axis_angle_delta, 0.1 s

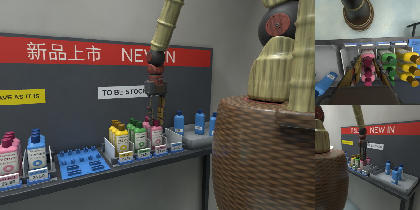R 517 -80 149, -1 0 -100, 41 91 -1, 38. Base. Camera -35 662 368, 58 -80 -16, -81 -59 0

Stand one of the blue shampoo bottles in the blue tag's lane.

position: 0.1 -0.2 2.1; rotation: 0.28 -0.28 -0.92 1.1
base: 0.0 0.0 0.0
